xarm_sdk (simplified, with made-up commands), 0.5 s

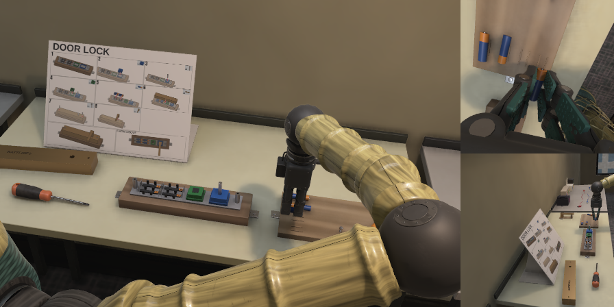R 617 -475 88, 1 0 -100, -99 -12 -1, 13. Base. Camera -261 -536 910, 76 19 -62, 28 -96 5
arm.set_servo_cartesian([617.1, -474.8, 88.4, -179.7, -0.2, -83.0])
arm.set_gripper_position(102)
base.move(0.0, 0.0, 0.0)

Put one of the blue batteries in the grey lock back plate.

arm.set_servo_cartesian([618.4, -370.5, 126.6, -179.8, -0.1, -83.0])
arm.set_gripper_position(70)
